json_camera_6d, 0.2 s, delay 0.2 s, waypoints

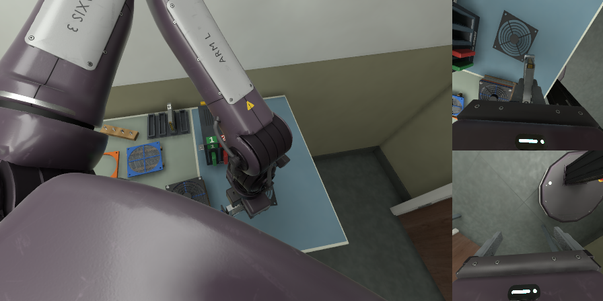R 329 568 518, 0 50 86, -88 -41 24, 110. L 47 133 556, 1 50 87, 47 76 -44, 15. Base. Head 29 60. Camera 1502, 0 -50 -87
{"right": {"position": [0.329, 0.568, 0.518], "rotation": [-0.476, 0.760, -0.442, -0.879, -0.412, 0.239], "gripper": 0.110}, "left": {"position": [0.047, 0.133, 0.556], "rotation": [0.881, -0.415, 0.228, 0.474, 0.760, -0.445], "gripper": 0.015}, "base": [0.000, 0.000, 0.000], "head": [0.498, 1.045]}

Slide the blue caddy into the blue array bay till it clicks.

{"right": {"position": [0.329, 0.568, 0.517], "rotation": [-0.477, 0.760, -0.441, -0.879, -0.412, 0.241], "gripper": 0.110}, "left": {"position": [0.050, 0.074, 0.584], "rotation": [0.388, -0.800, 0.457, 0.922, 0.333, -0.199], "gripper": 0.000}, "base": [0.000, 0.000, 0.000], "head": [0.498, 1.044]}
